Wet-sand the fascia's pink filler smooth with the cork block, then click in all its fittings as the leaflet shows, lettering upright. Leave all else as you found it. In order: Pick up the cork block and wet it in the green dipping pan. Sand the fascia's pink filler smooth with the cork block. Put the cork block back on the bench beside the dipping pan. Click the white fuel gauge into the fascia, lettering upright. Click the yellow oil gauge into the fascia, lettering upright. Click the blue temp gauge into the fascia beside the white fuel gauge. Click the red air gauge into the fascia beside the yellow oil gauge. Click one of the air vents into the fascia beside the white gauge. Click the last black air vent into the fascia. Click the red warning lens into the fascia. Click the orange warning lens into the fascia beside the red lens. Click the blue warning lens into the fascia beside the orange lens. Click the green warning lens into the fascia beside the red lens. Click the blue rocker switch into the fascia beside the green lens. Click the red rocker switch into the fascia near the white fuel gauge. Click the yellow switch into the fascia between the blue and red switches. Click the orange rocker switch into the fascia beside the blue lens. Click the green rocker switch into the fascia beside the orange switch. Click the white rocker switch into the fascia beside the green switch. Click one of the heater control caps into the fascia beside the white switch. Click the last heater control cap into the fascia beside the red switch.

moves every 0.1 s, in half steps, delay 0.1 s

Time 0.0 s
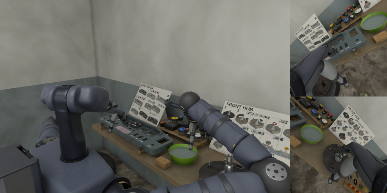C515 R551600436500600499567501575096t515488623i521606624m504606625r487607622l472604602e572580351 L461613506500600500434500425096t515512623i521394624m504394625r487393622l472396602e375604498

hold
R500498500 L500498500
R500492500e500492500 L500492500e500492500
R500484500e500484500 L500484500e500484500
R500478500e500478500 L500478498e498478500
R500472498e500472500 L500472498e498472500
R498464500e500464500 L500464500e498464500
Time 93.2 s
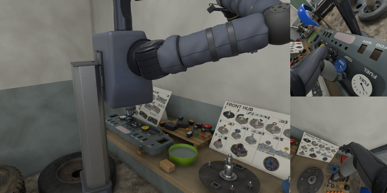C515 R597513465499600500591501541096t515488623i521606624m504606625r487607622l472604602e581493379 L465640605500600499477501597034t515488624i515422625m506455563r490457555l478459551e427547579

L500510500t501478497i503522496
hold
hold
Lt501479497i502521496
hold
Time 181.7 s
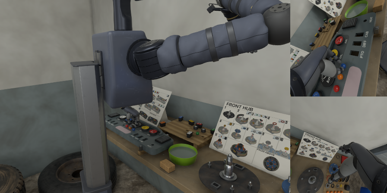C515 R597513465499600500591501541096t515488623i521606624m504606625r487607622l472604602e581493379 L477637564500600500400500510003t515466624i516440625m506456574r490460566l479461560e430515587

L500516500t500499500i500501500
L500518500t501489497i502510497m500500499r500500499l500500499
L500516500t500497500i500501500m500500501r500500501l501500500
L498516500t501493498i501506498m500500499r500500499l500500499
L498518500i501506498m500500498r500500498l500500499
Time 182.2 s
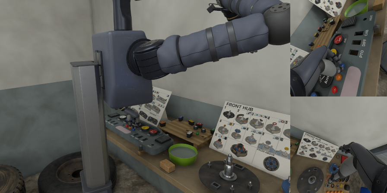C515 R596513464499600500591501541096t515488623i521606624m504606625r487607622l472604602e582493379 L477639564501600500400501510000t515465625i516444625m506457574r490460566l479461559e428518586

L498518502m500500497l500500498
Lm500500497r500499498l500499498
hold
hold
L498490500t501494498i501503499
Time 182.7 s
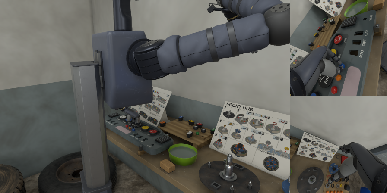C515 R596513464499600500591501541096t515488623i521606624m504606625r487607622l472604602e582493379 L477639564500600500400500510000t515465624i516445625m506456570r490459563l478460557e428519586

L504464500t501500499i500497500m500500501r500500501l501501501
L530448497500492500500t500510501i499488501m500500502r500500502l500500502
L557444489500484500500t499513501i498485501m500500502l500500502
L571464484500480500500t499510501m500500502r500500502l500500502
L573488484500478500500m500500502
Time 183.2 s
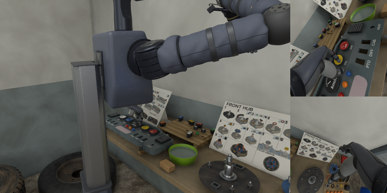C515 R597513465499600499591501541096t515488623i521606624m504606625r487607622l472604602e581493379 L488628562500600500400500500013t515473624i516433625m506456573r490459565l478460559e433511588

L571500486500476500500r500501501
L575500490502476500500
L585500489502474500500
L595500482500472500500
L606500477500470500500e519638460
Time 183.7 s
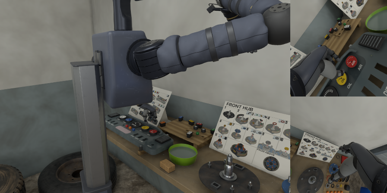C515 R596513465499600499591501541096t515488623i521606624m504606625r487607622l472604602e582493379 L510628558500600500403500475016t515475624i515432625m506456574r490460566l478461560e424537581

L620500476500466500500e550650454
L628500475500462500500e580652443
L630502475500462500500
L630500475500462500500
L628500475500462500500
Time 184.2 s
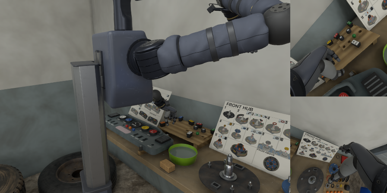C515 R597513465499600499591501541096t515488623i521606624m504606625r487607622l472604602e582493379 L544629551500600499417499444016t515475624i515432625m506456574r490460566l479461560e447575565

L628498475502462500500
L626500475502462500500e642544428
L611502479502466500500e627522437
L591506484502472500500e604508445
L555516489502482498500
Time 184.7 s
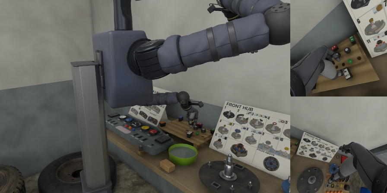C515 R597513465499600499591501541096t515488623i521606624m504606625r487607622l472604602e582493379 L575629545499600499439499421016t515475624i515432625m506456574r490460566l479461560e482585546

L522522496
L502518502500498498500
hold
L498502500500500500500
hold
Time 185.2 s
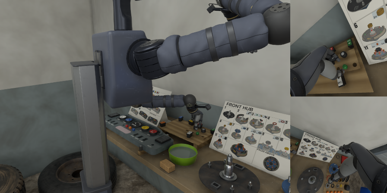C515 R596513465499600499591501541096t515488623i521606624m504606625r487607622l472604602e582493379 L578632544500600500442500419016t515475624i515432625m506456574r490460566l479461560e485586544

L500502500
L498514500
L498528500
L498534500
L500534502
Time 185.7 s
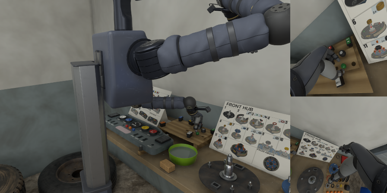C515 R597513465499600500591501541096t515488623i521606624m504606625r487607622l472604602e581493379 L578637544500600500442499419016t515475624i515432625m506456574r490460566l479461560e484586543

L500528500
L500520500
L500512500
hold
hold
